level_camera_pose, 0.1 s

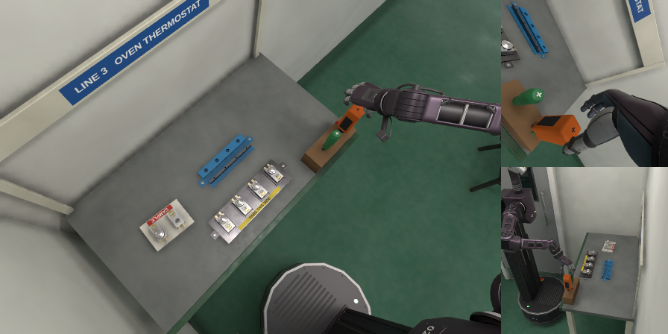R 351 751 434, 28 93 24, -78 7 62, 55, tips 16 4 107, 20 72 106, 2 71 105, -11 70 103, -24 81 89. Base. Camera 1824, 6 95 32, 100 -6 0
R588688359528593524422507562055t500500500i500500500m500500500r500500500l500500500 B500500500

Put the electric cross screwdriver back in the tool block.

R589683352528593524422507562063t497498498i498505500m501506500r500509499l501498501
